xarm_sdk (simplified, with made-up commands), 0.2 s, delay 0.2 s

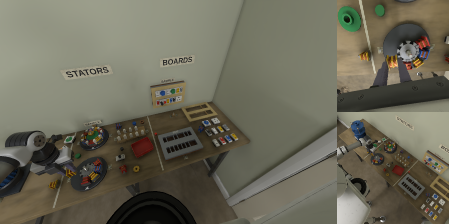R 580 326 98, -1 0 -100, 17 -98 0, 24. Base. Camera 249 -26 640, 69 -23 -68, -32 -95 0
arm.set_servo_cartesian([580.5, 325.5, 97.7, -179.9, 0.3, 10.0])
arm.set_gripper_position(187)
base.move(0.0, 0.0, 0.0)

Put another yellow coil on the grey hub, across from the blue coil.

arm.set_servo_cartesian([580.4, 325.5, 91.8, -179.9, 0.4, 10.4])
arm.set_gripper_position(1)
